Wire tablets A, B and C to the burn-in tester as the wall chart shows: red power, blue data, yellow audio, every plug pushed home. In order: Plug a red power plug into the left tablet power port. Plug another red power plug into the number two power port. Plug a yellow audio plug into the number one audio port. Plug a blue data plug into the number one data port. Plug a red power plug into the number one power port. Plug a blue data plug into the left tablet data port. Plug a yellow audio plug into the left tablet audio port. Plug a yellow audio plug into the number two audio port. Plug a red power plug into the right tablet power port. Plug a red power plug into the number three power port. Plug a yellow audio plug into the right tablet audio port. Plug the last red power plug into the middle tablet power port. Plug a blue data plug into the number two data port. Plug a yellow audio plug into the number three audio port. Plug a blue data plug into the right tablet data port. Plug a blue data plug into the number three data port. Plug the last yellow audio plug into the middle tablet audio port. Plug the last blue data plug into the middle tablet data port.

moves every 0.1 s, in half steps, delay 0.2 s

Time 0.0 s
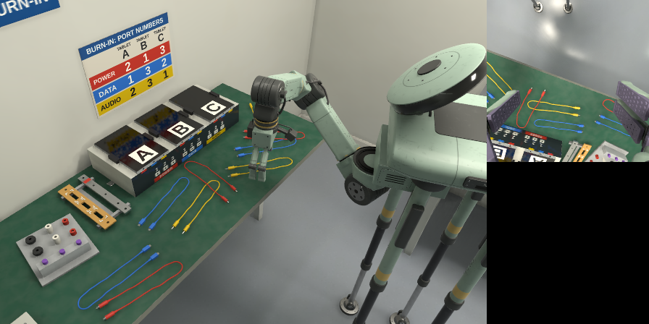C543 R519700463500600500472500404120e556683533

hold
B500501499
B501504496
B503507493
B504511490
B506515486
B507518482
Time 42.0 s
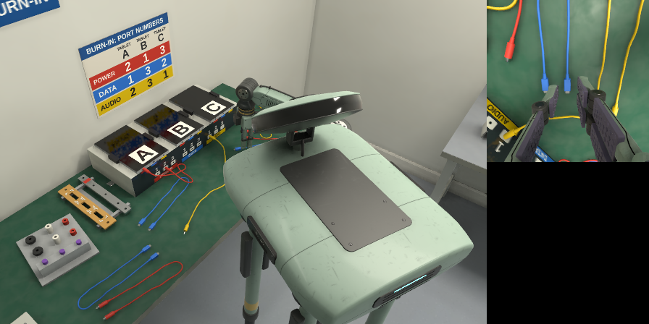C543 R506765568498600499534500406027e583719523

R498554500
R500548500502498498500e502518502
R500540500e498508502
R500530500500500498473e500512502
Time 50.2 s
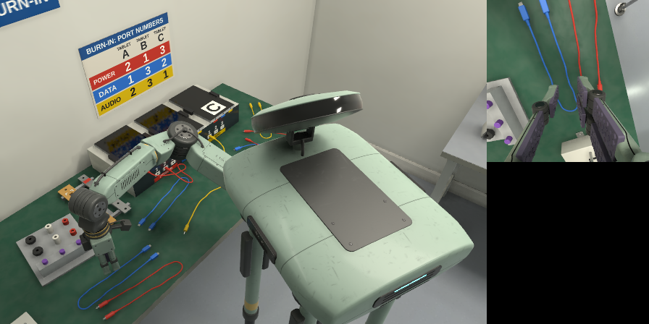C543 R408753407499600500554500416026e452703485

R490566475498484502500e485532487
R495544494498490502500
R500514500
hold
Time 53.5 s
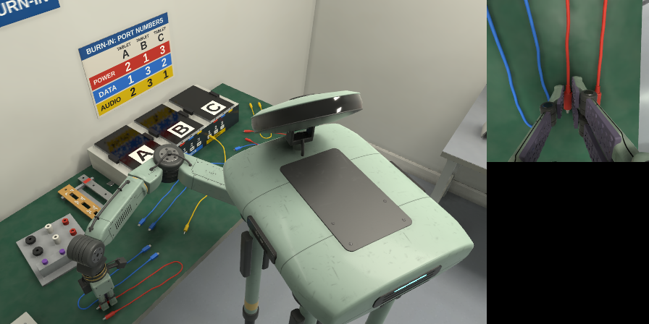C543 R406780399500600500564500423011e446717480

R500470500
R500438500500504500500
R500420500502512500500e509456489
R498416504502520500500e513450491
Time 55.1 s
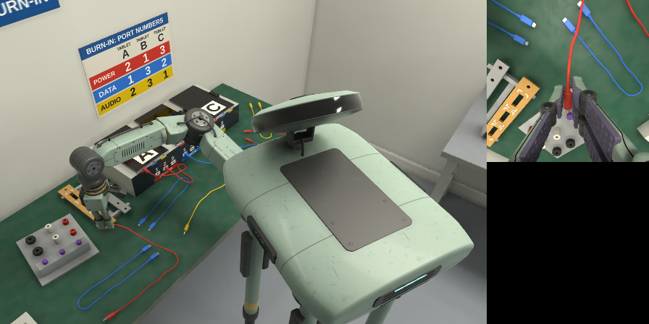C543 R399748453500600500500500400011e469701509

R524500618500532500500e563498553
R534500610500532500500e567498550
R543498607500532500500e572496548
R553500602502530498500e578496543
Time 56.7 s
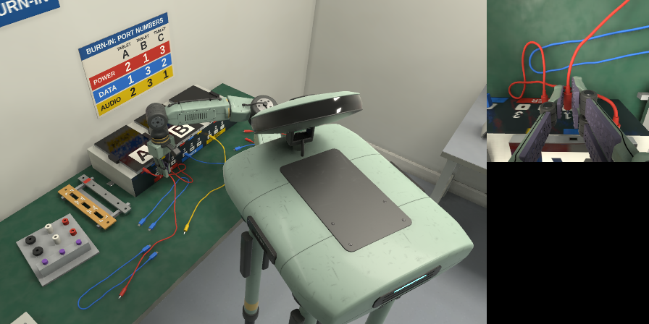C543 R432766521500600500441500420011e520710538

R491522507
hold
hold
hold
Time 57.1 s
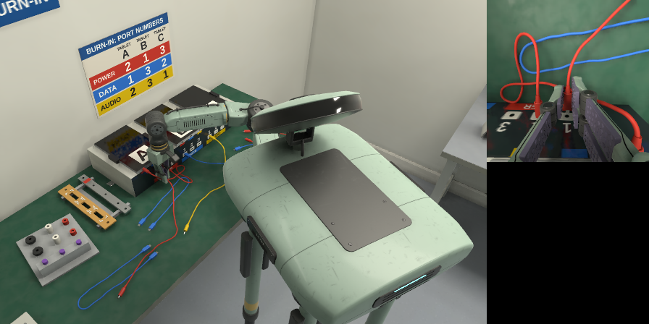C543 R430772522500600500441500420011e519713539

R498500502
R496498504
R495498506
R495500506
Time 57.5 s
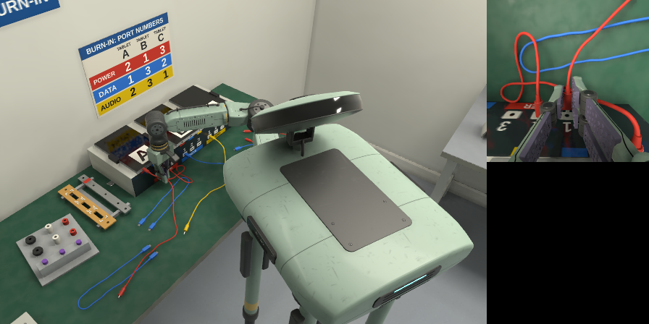C543 R430771522500600500441500420011e518713539

R492502505e494492497
R492500505e492492497
R491498507
R489500509
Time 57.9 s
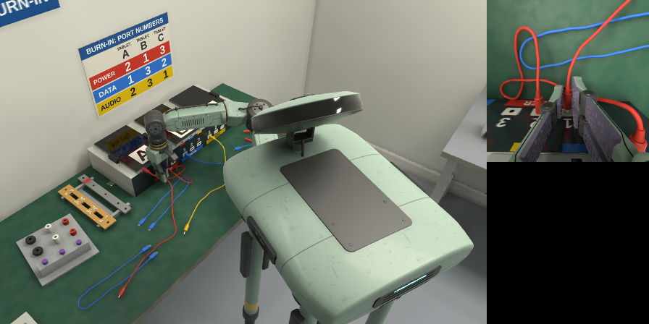C543 R428772523501600499441500420011e517712538

R489500509
R487500511
R485500511
R483500514
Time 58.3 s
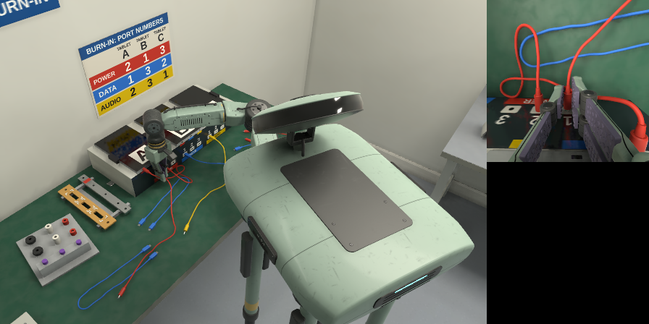C543 R428771524502600499441500419010e516713538

hold
hold
hold
R494500505
R500500500504502504516
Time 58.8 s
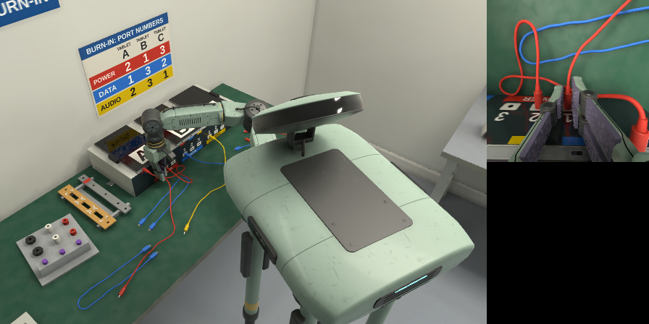C543 R427771525502600499441500419010e515713538

hold
R500498500
hold
hold
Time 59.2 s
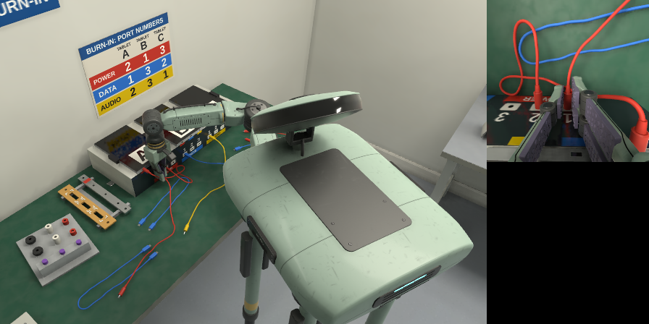C543 R427772524500600500440500420011e516713538

hold
hold
hold
R500496500
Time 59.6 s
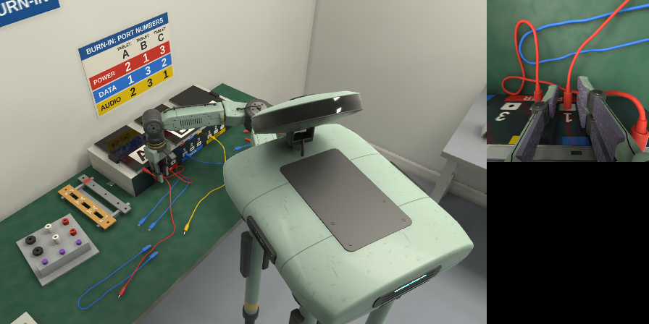C543 R427771524500600500440500420027e516713538

R502472500
R502446498
R504428498e501462488
R504422500e503458486
R512416505e509462487
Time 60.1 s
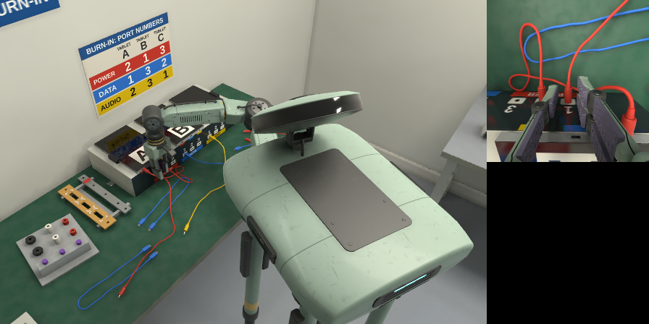C543 R427763524500600500440500420027e517708537

R525416516500498500500e521466490
R551442536500484500500e548482498
R575472556500472500500
R588492567500466500500
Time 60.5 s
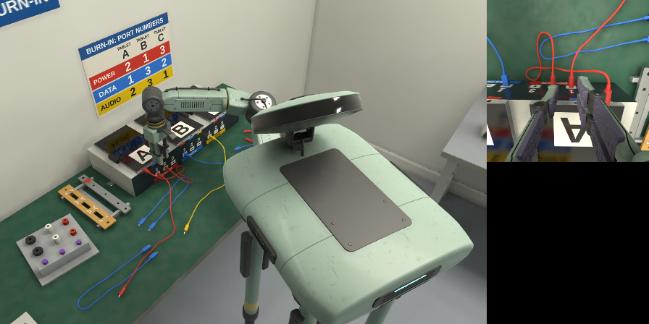C543 R432745527499600501442500418027e523701535

R590500566500462500500e583524507
R588500567500462500500e582522501
R588500569500462500500e574526500
R590502568500462498500e574522494
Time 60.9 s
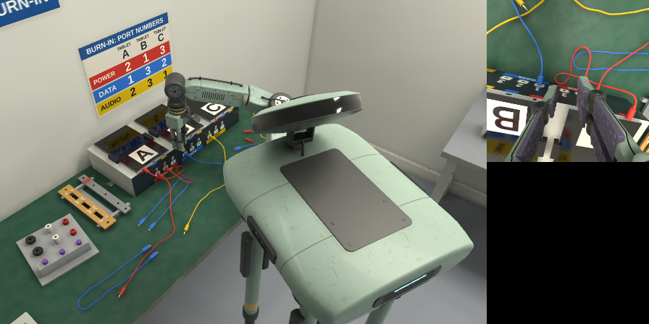C543 R451743541499600501466500406027e541706537

R588502567502462498500e571500482
R590500568502462500500e571502480
R592500568500462500500e564496476
R588502567500462500500e556490475
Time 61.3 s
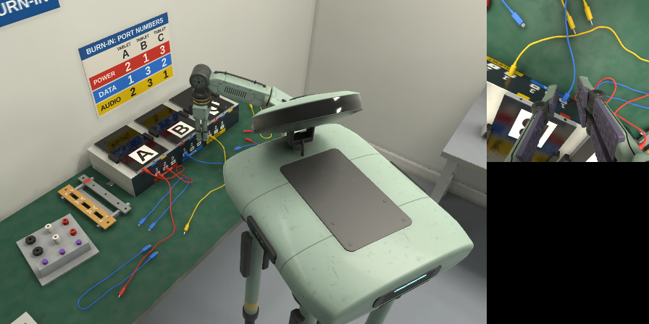C543 R471743556498600501495500400027e558709534

R588504567502462500500e550504480
R584518563502464500500e539518489
R575538558500464500500e537510485
R554560542500466500500e531518489
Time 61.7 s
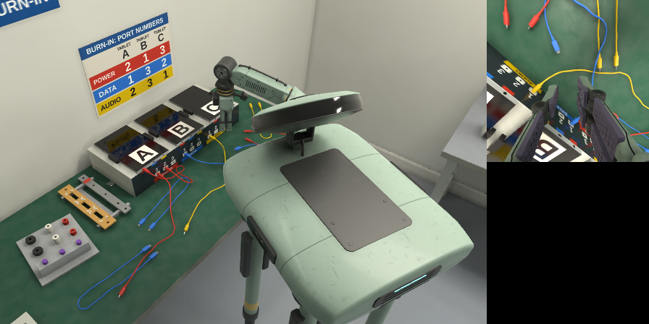C543 R491744571498600500523501403027e569710529

R532572523502470500500e526532496
R513576511502474500500e514536503
R502564504500480500500
R500540500500488500500
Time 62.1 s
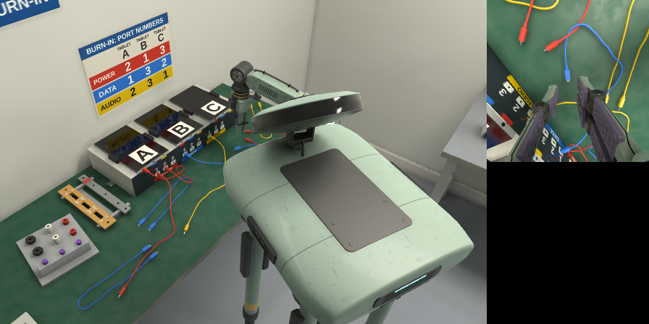C543 R501758579498600499546500411027e575716528

hold
hold
hold
R498524500
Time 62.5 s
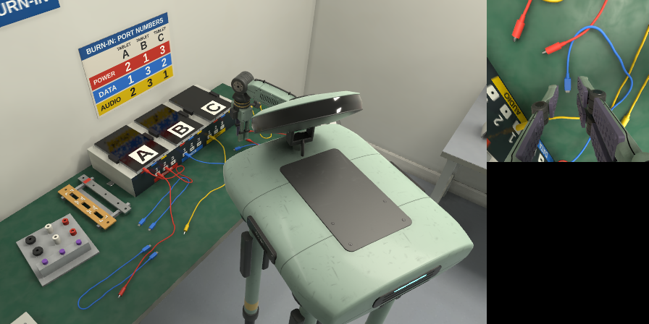C543 R501765579498600499553500415027e575719528

R498548500502502498500
R498556500
R500550498502500498500e502518502
R500540500e504512500
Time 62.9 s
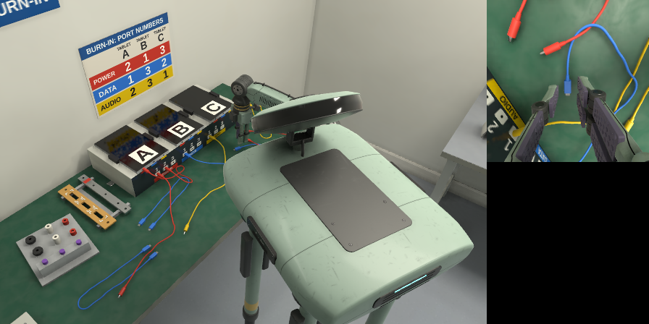C543 R501771579499600500552500415027e576723529

R500530500502500498473
R500516500
R500506500
hold
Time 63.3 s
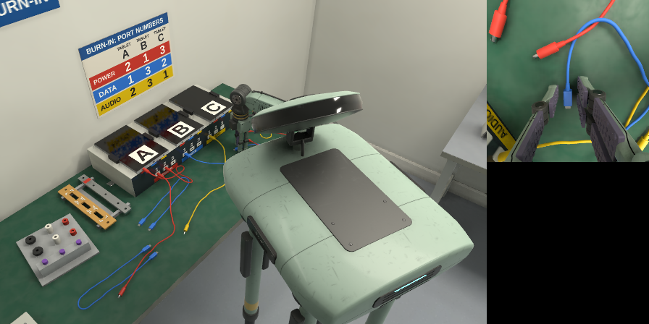C543 R501779579500600501552500415023e576725529

R500500500
hold
hold
hold
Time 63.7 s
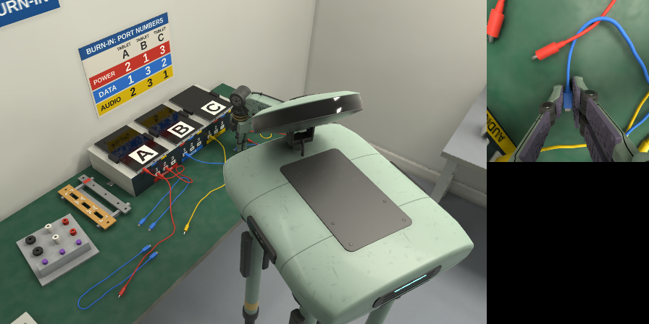C543 R501780579500600501552501415012e576725529

hold
hold
R500472500
R500442500498504500500
R500426500498512500500e490460499
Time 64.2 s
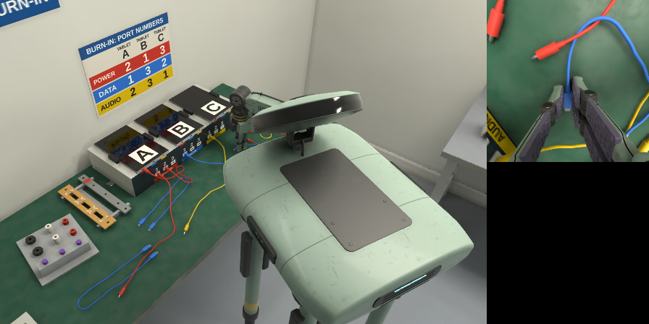C543 R501779579500600501552500415012e576725529

R500426500500520500500e490456497
R498416498500526500500e488452495
R491414493500528500500e484452495
R474414478500532498500e474448498
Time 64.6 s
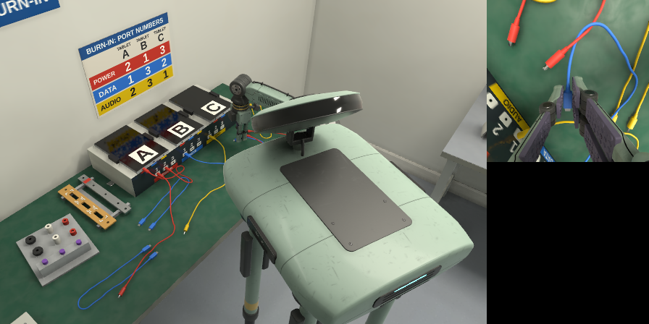C543 R501763579500600500542500409012e574715528

R457424464500532498500e470450499
R435446447500534500500e466456501
R422474434498534500500e462468505
R416490429498536500500e459472508
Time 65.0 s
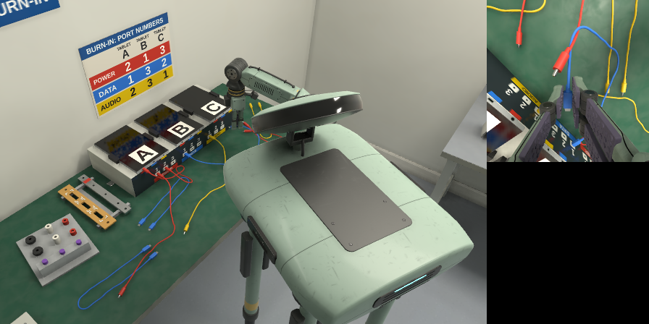C543 R494745573501600501520501402012e568705528

R418498431498534500500e457474508
R418500431498534502500e452474506
R418502431500534502500e447492515
R420500431500534500500e442506521
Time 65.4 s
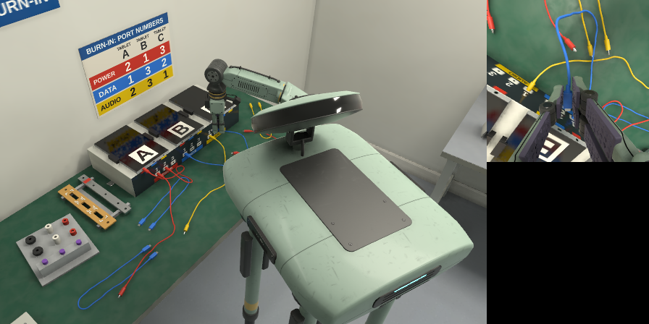C543 R476743557501600500493500400012e558698529

R420500433500534500500e437500517
R422502434498532502500e435508518
R422500434498532502500e431506514
R424500436500532500500e428496506
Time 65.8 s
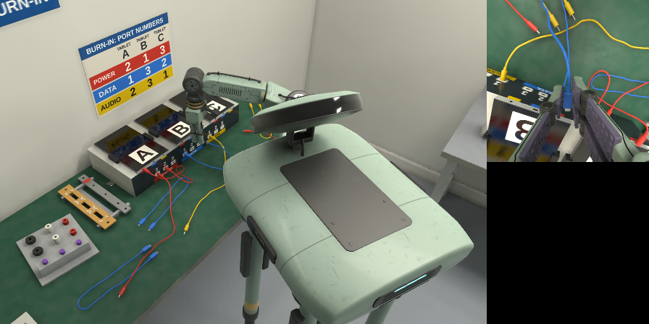C543 R458743542501600500468501405012e544699533

R426500438500530500500e426504506
R424502436500528502500e424508505
R429510442500522502500e428502498
R446530456e448504499
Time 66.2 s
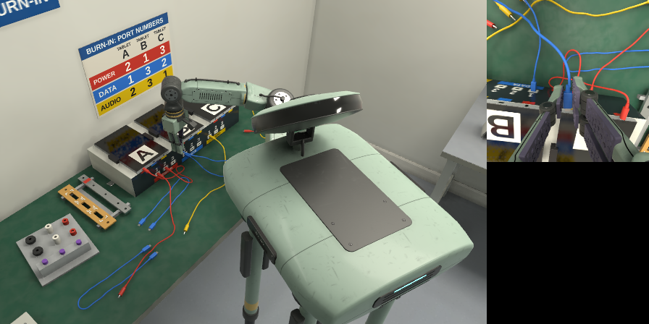C543 R441743528500600500446500416012e527699535

R462548473e466516503
R473550492
R483536508
R491518507
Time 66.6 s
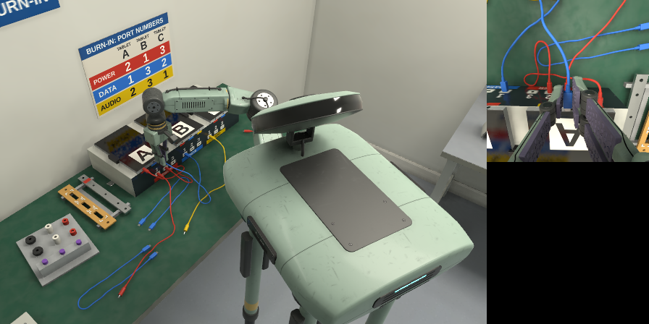C543 R430751520500600500441500420012e518702535

R498506504
hold
R500500500500502500500
hold
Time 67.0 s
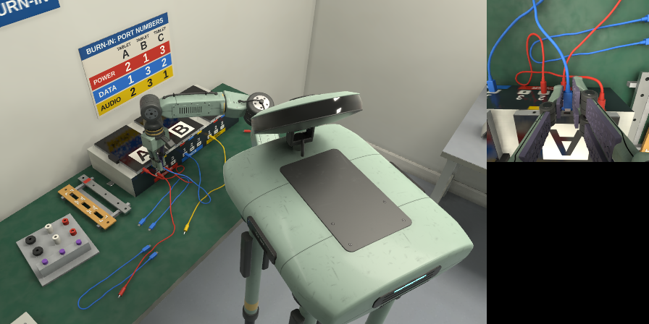C543 R428754521500600500441500419012e517704535

hold
hold
R500498502
R498498502
R494500505
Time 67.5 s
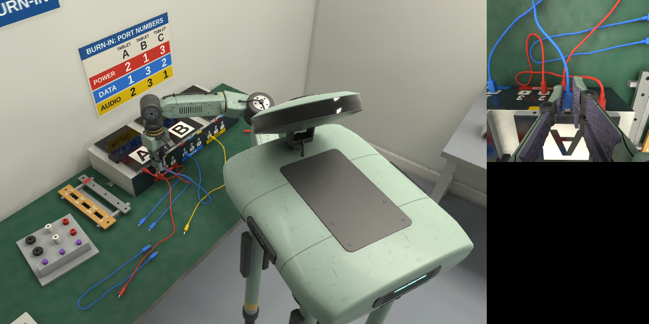C543 R428754521500600500440500420012e517703535

R492500505
R493500507
R491500507
R489500509
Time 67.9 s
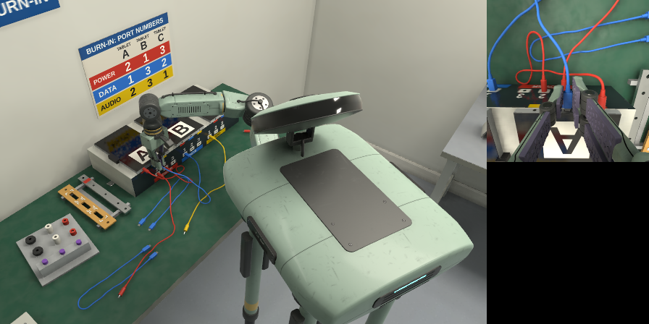C543 R427754522500600500440500420012e515704535

R487500509
R485500511
R485500511
R489500509
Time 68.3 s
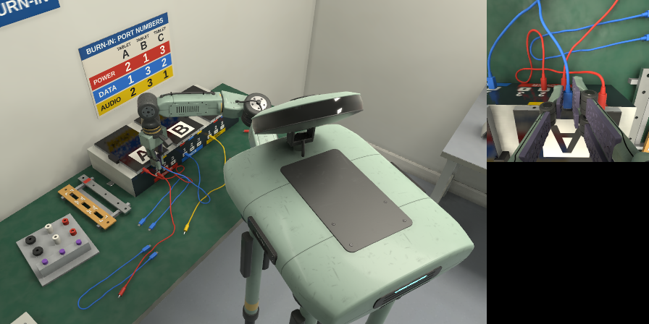C543 R426754523501600499440500420012e514704535

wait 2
R494500505
R500500500502500504514
hold
R500500500
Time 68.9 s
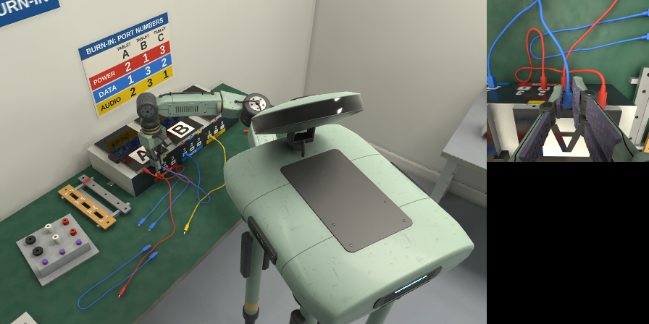C543 R426754523501600499440500420012e514704535

hold
hold
hold
R502494500
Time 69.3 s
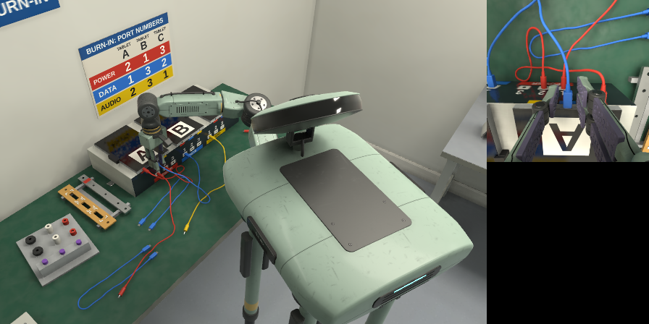C543 R426754523500600500440500420026e514704535

R506468499e507480493
R516442501500498502500e515468491
R545442510500490502500e544476496
R576456524500480500500e573490504
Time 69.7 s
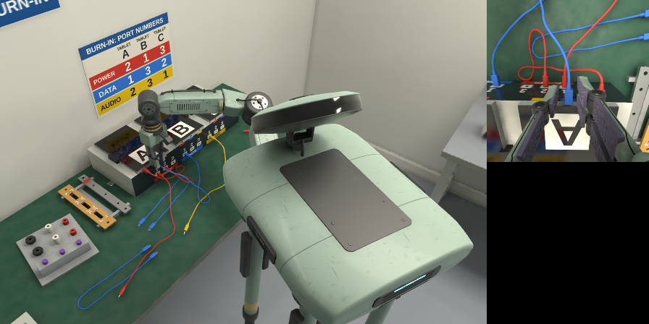C543 R427748523499600500441500419026e516701534

R595478536500472500500e591508508
R606492539500466500500e601524509
R608500541500462500500e603526503
R608502541500462498500
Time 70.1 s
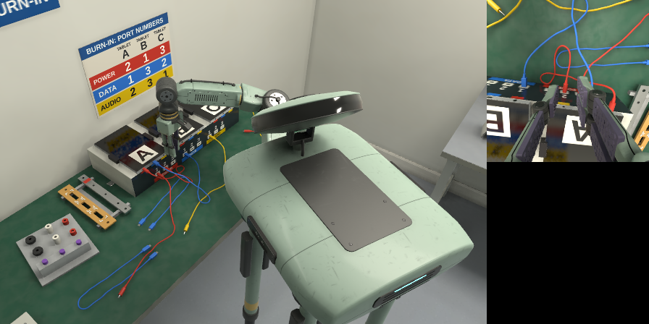C543 R446742529498600500457500409026e535702535

R610502539500462498500
R610502539500462498500e602512475
R608502541500462498500e603502465
R608506541500462500500e595506462
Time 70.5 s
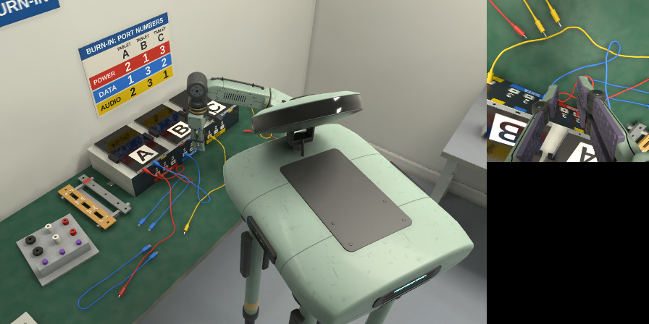C543 R470742538498600500485500401026e557707533

R595526534500464500500e585516463
R583548531500466498500e575514461
R556566521500468498500e556518471
R533578513500470500500e535532487
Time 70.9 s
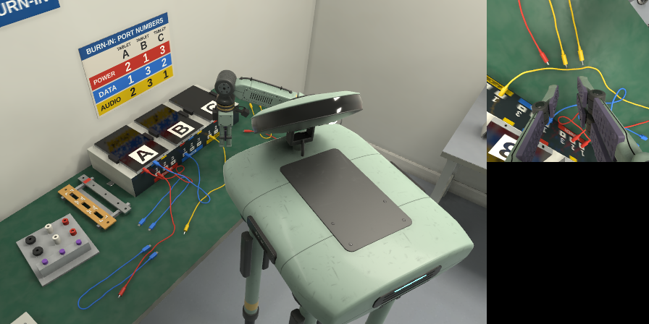C543 R491747546498600500512500401026e577710525

R512576505500476500500e518542500
R504566502500482500500e506538505
R502538498500490500500
R500512498
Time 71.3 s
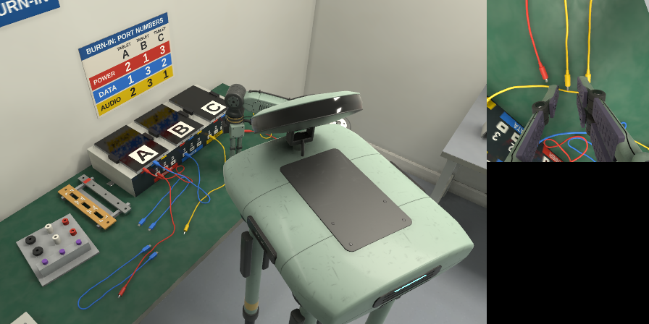C543 R495763547498600499531500405026e582718523

hold
hold
R500522502
R500546504502502498500
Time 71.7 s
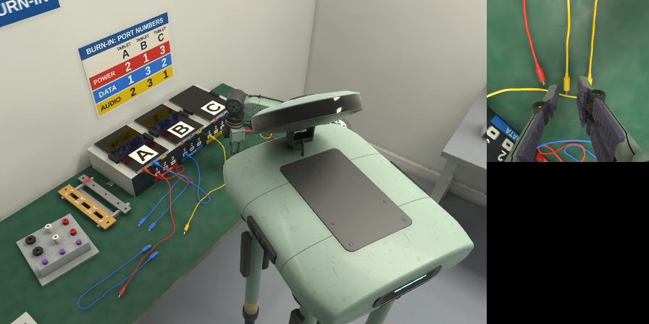C543 R495765547498600499532500405026e583719523

R498554504502504498500
R498548502e500516502
R500540500500502498500
R502530500500500498474
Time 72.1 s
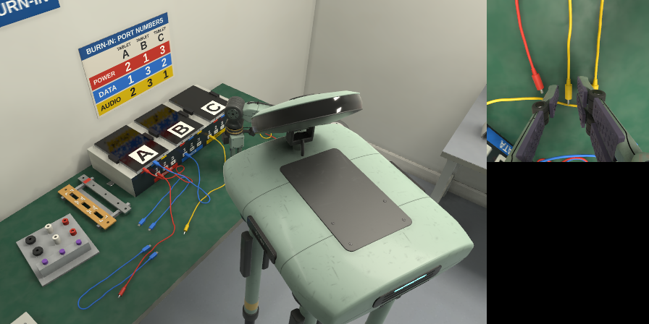C543 R495775548499600500530500405026e583723524

R500516500
hold
R500500500
hold
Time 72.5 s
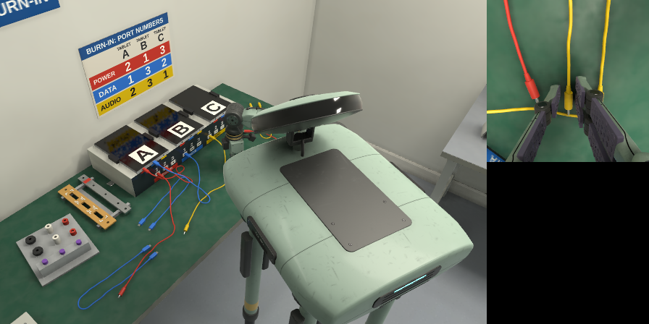C543 R495780548500600500531500405014e583725525

hold
hold
hold
hold
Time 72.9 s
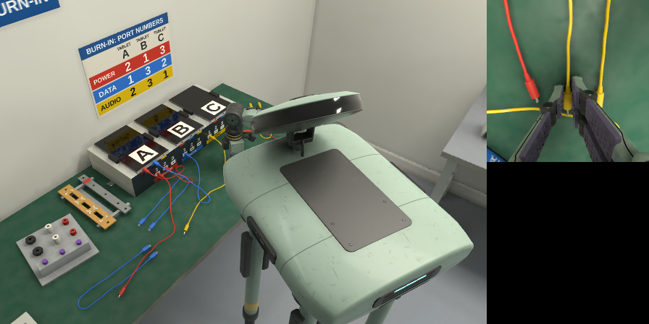C543 R495780548500600500531500405011e583725525

hold
R500470500502502500500
R500440500502506500500
R500424498500516500500e494454495
R496418498498528500500e490448495
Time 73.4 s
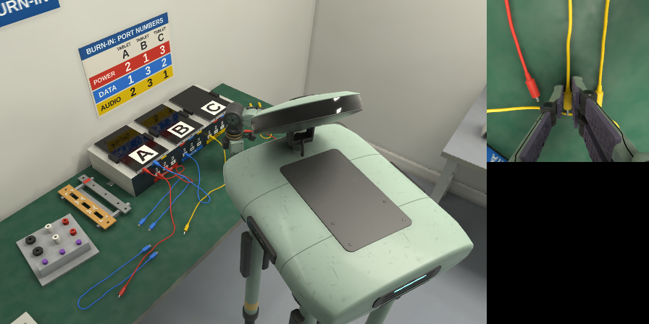C543 R495775548500600501529501404011e582722524

R483414493498534500500e478446500
R469412485500538498500e466438503
R441434473500540498500e447436511
R416456461500542500500e427442518
